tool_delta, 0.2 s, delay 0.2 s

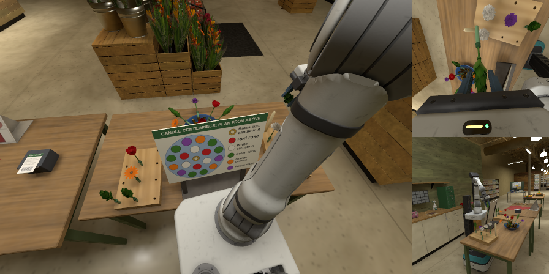R 323 410 483, -18 96 21, 29 26 -92, 36. Base. Head -14 54. Camera 830, 0 81 59, 100 0 0

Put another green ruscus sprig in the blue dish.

R434461518488508468497 B500500500
